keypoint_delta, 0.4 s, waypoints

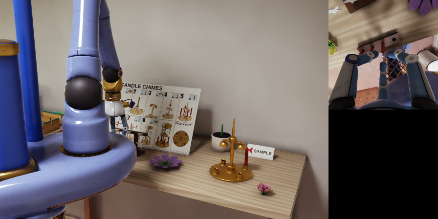R -191 472 1304, 0 100 -1, 23 -1 -97, 26, tips 0 -21 146, 18 10 146, -18 10 146. Base. Camera 598, 0 27 96, 100 -1 0

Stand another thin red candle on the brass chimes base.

R500541500501499496499499504t500500500i501500500m500500500
